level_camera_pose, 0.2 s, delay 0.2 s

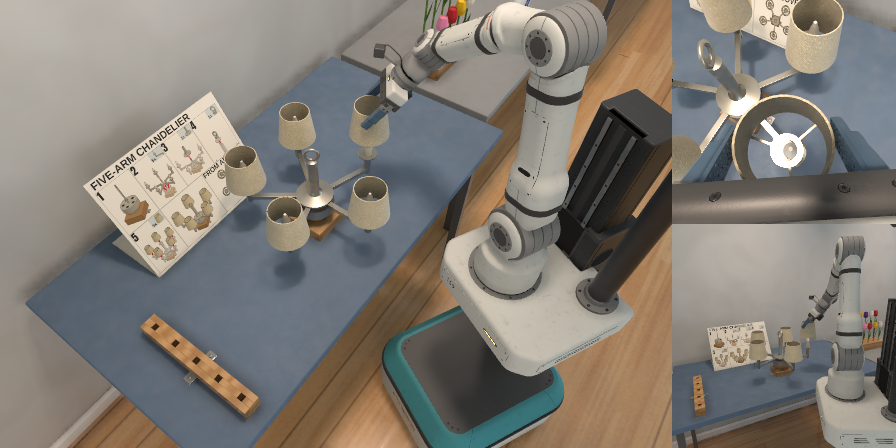R 60 844 998, -62 78 4, 6 0 100, 86. Base. Camera 1157, -2 79 61, 100 2 0
R515711499438578504506500600086 B500500500

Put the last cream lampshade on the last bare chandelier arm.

R515713500438578504506500600081
